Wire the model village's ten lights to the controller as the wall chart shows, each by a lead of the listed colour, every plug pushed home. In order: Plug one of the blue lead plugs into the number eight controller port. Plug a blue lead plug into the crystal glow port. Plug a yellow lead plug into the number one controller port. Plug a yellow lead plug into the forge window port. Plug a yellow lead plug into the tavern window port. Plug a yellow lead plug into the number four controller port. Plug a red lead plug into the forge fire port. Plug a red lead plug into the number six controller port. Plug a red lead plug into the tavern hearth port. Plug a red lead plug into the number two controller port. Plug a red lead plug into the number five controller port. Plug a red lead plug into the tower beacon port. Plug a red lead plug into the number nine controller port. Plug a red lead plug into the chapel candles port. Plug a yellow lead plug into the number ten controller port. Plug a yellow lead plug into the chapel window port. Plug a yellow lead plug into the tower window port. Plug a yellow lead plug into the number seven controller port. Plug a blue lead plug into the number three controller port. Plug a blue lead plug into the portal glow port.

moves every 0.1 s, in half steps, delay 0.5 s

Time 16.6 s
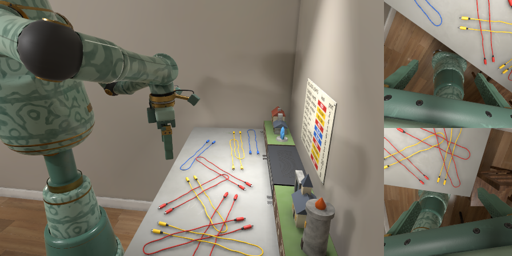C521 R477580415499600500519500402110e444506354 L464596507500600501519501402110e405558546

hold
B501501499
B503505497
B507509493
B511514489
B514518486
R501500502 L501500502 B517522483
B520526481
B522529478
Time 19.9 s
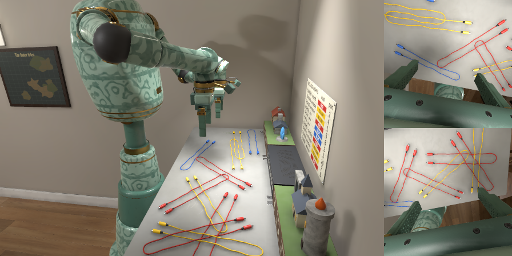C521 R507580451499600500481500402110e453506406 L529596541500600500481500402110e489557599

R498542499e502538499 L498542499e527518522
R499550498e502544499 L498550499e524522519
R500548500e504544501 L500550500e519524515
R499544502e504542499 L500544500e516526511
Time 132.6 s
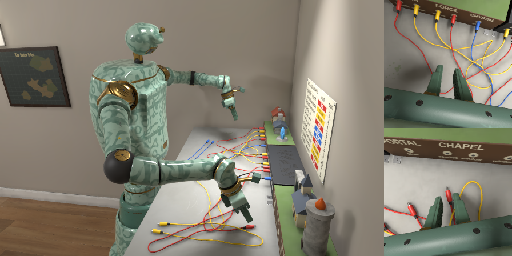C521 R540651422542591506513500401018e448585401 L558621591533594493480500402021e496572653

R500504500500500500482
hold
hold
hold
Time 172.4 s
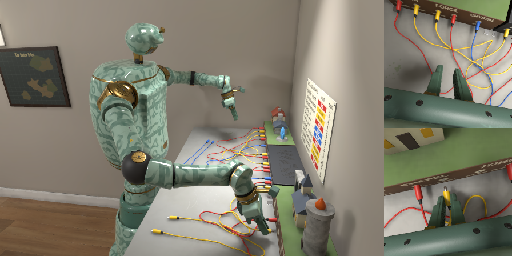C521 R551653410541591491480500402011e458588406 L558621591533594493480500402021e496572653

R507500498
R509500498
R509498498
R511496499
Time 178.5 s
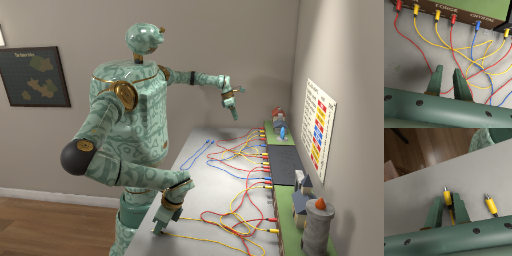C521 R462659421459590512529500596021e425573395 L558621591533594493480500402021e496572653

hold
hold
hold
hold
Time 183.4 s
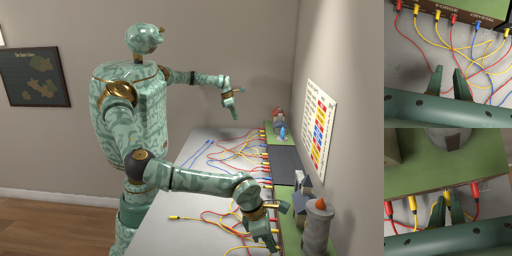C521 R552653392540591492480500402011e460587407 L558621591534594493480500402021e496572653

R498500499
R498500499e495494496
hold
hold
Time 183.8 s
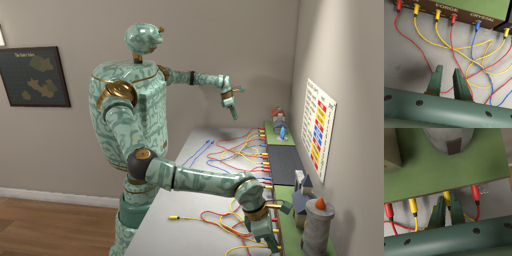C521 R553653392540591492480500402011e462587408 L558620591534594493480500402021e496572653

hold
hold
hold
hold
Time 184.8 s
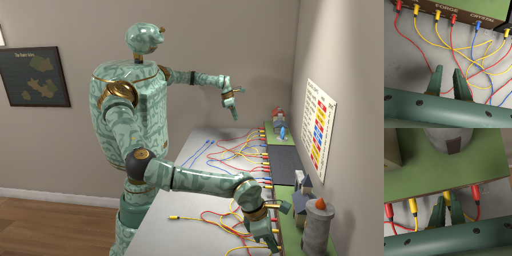C521 R553653392542591492480500402011e460587407 L558621591533594493480500402021e496572653

R465446515500476500500
R449462526500448500500
R439484533500430500500
R438496537500424500500
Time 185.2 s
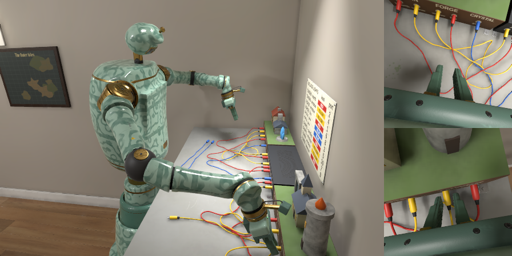C521 R553653392541591492480500402021e460587406 L558621591533594493480500402021e496572653

R440502537500422500500
R440504537500422500500
R439504539501422502500
R440506537501422502500
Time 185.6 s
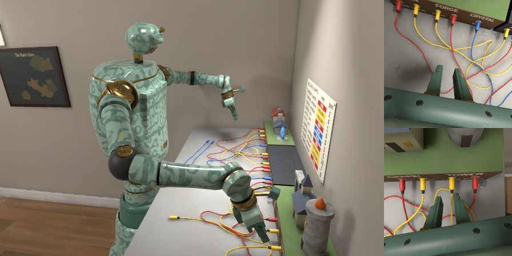C521 R544644396542591502506500400021e451582401 L558621591533594493480500402021e496572653

R441504536502422501500
R440504537500424500500
R440504537500422500500
R440506537499422502500
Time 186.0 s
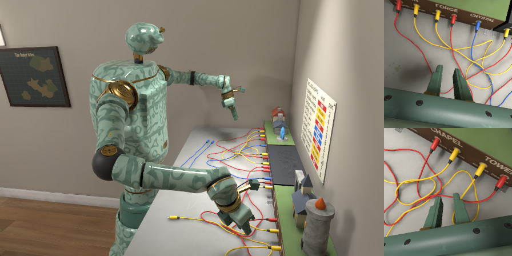C521 R531645404535591524559499419021e442580398 L558621591533594493480500402021e496572653

R440506537501422502500
R439504539501422502500
R440504537500422500500
R440504537500422500500e504498499
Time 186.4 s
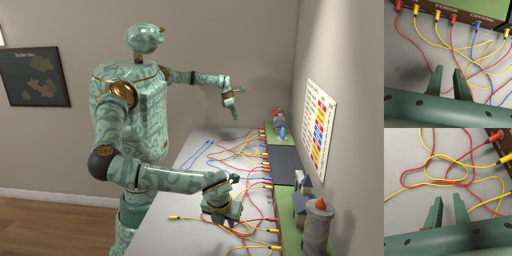C521 R519645412516591539593499463021e439579397 L558621591533594493480500402021e496572653

R438506537499422502500
R441504536499424502500
R441504536501424502500
R440504537501422502500
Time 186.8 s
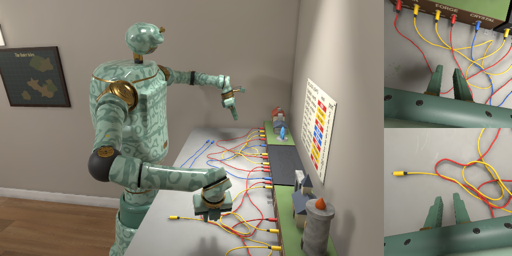C521 R506646420492591541598500519021e439580398 L558621591533594493480500402021e496572653

R440506537499424502500
R442506536499426502500
R450504530499436502500
R463502523500452500500
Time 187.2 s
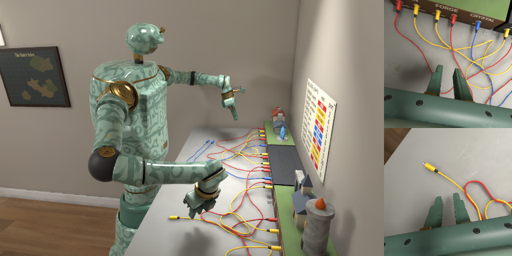C521 R493647427471591530572500569021e439580398 L558621591533594493480500402021e496572653

R477500515502470501500
R490500506
hold
R498500499500500500500
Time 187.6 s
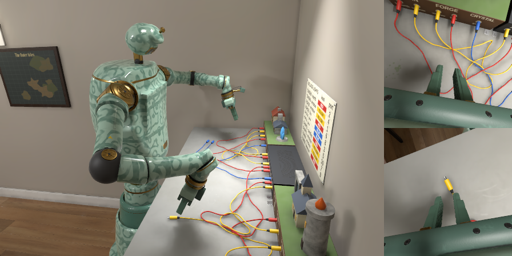C521 R481649435459591510524500597021e440582398 L558621591533594493480500402021e496572653

hold
hold
R496520501
R493540502
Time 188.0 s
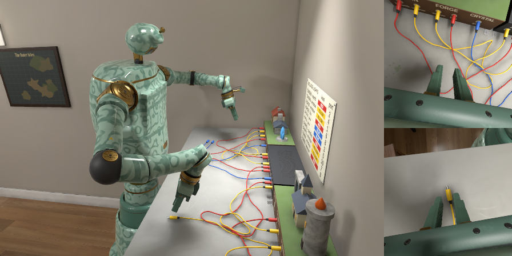C521 R477649437458591503506500600021e439583398 L558621591533594493480500402021e496572653

R493542502
R496536501
R498526499
R500520500
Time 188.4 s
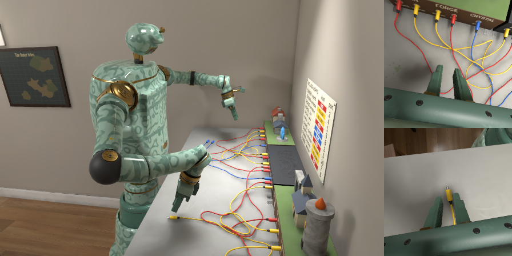C521 R477649437458591503506500600021e439583398 L558621591533594493480500402021e496572653

R500510500
R500504500
hold
R500500500500500500479
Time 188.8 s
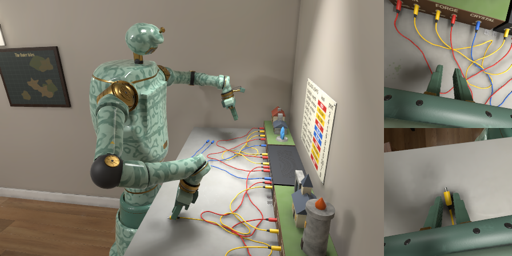C521 R475658437458591503506500600021e439587400 L558621591533594493480500402021e496572653

hold
hold
hold
hold
hold
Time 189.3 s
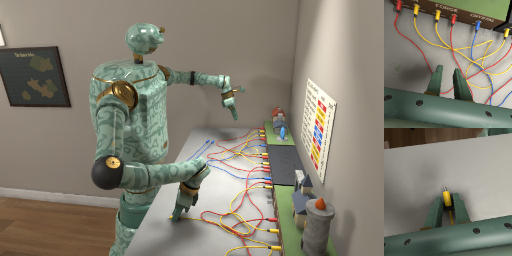C521 R475660438458591503506500600021e439588401 L558621591533594493480500402021e496572653

R500468500500502500500
R505436504500508500500
R526432518500530500500
R551448535499554502500
R565470543502570501500
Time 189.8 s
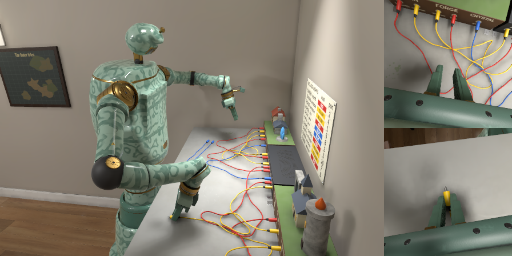C521 R475660438458591503506500600011e439588401 L558621591533594493480500402021e496572653

R569488544500574500500
R568496546501576498500
R570498546501576498500
R570498546501578498500
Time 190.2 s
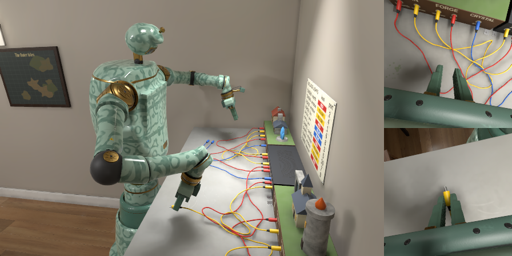C521 R479648440459591509522500598011e440584399 L558621591534594493480500402021e496572653

R570498546501578498500
R568498546501576498500
R568498546501576498500
R570498546501576498500
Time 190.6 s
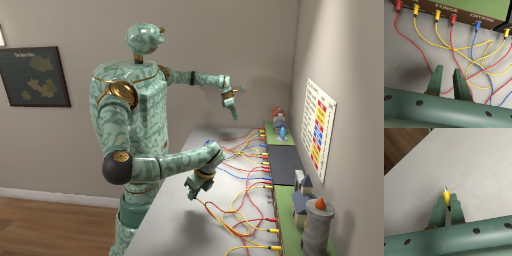C521 R494646450469591529569501572011e447585401 L558621591533594493480500402021e496572653

R568498546501576498500
R570498546501578498500
R570498546499578498500
R568496546499576498500
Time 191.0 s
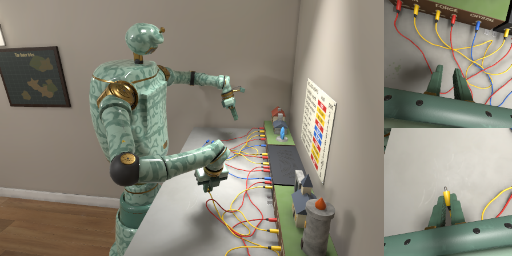C521 R509646459489591541597501523011e450588403 L558621591533594493480500402021e496572653

R568496546499576498500
R568498546501576498500e548532551
R568496546501576496500e553534562
R570498548499576498500
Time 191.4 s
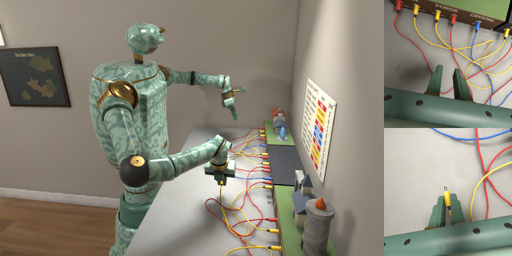C521 R524645469513591540594501466011e456591407 L558621591533594493480500402021e496572653

R570496546499576498500
R568496546499576498500
R569500544499574498500
R569514535499564498500
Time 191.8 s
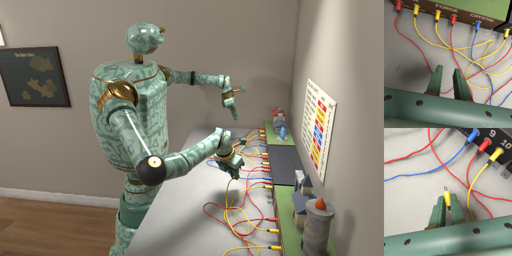C521 R539645479532591527561501421011e465597415 L558621591533594493480500402021e496572653

R568526525499550498500
R553536510499528498500
R535534499
R518522495
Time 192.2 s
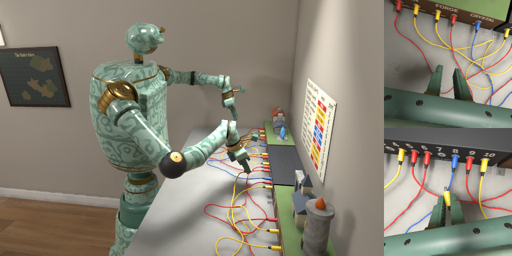C521 R554645489541591505510501400011e479601432 L558621591533594493480500402021e496572653

hold
hold
hold
hold
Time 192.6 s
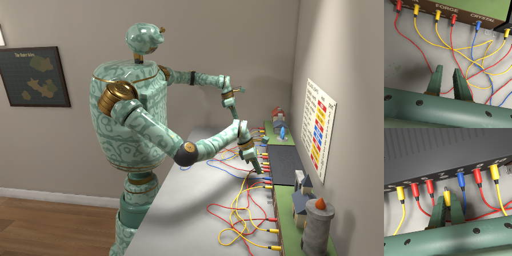C521 R567651493541591491479500402011e489602450 L558621591533594493480500402021e496572653

hold
hold
hold
hold
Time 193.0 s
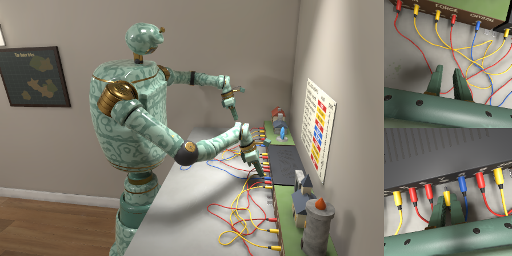C521 R569653492542590491480500402011e489602452 L558621591533594493480500402021e496572653

R504496499
R506494500
R506496500
R506498500
R507498498
R507498498
R509498498
R511498499
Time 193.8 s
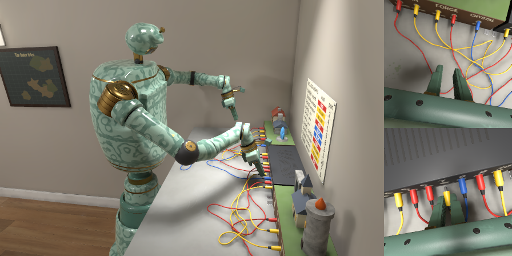C521 R570652492542590491480500402011e490601452 L558621591533594493480500402021e496572653

R513498497
R516498496
R518498495
R520498495
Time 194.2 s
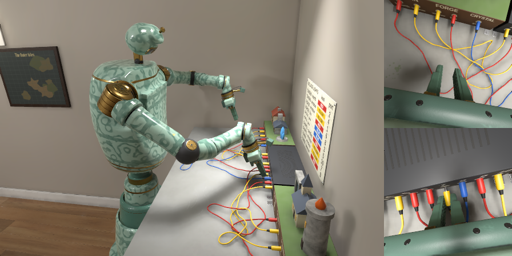C521 R571652492542591491480500402011e491601453 L558621591533594493480500402021e496572653

R520498495
hold
R505498497
R498498499
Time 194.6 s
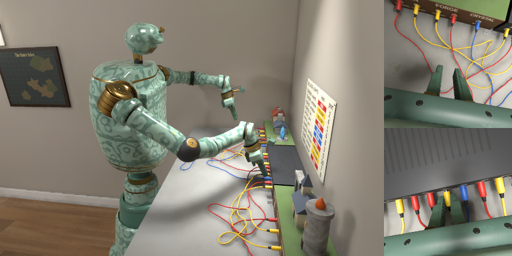C521 R573652492540591491480500402011e492600454 L558620591534594493480500402021e496572653

R496498501
hold
R496498501
hold
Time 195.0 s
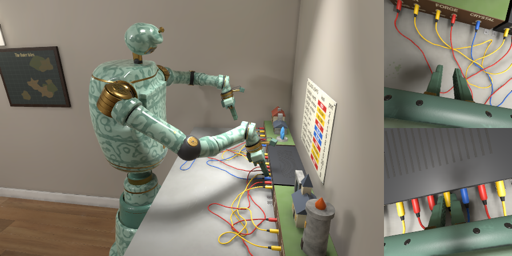C521 R574652491540591492480500402011e492599455 L558620591534594493480500402021e496572653

hold
R496498501500500500510
hold
hold
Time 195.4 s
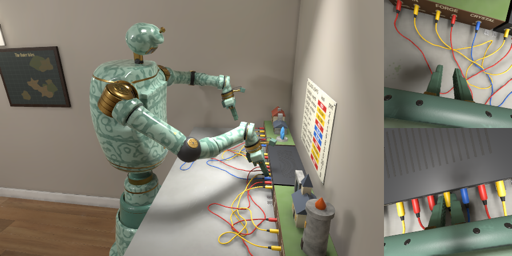C521 R574652491542590491480500402011e492600454 L558621591533594493480500402021e496572653

hold
R494484498 L489506501499490502500
R482454497 L474520503501472504500
R465436476501500502500e490490452 L455532506502454509500
R448444440501500502503e474494422 L442542507499440510500
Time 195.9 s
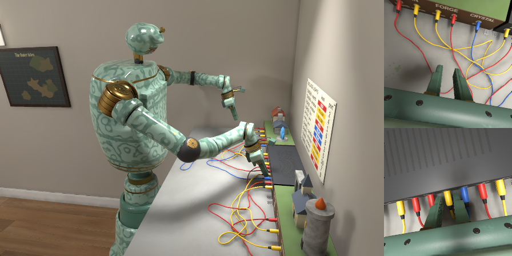C521 R574652492542590491480500402021e492600454 L558621591533594493480500402021e496572653

R439460413501500504500e456498405 L436548507499434512500
R434472401e445496404 L434550507497432512500
R435476397501500504500 L435550509497430512500
R433476397501500504500 L433550511494430513500
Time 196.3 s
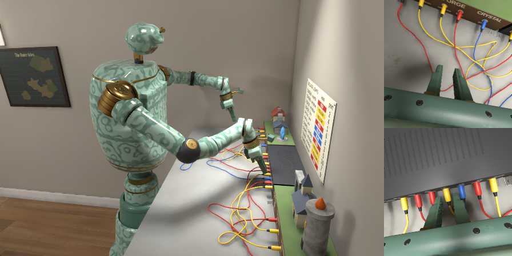C521 R571646491542590492480500402021e491599452 L555624592532595498494500400021e496572653

R433476397501500504500 L435548509493430511500
R433478397500500506500 L438546508492434508500
R435478397 L446540506492444506500
R435476397 L459530505495456505500
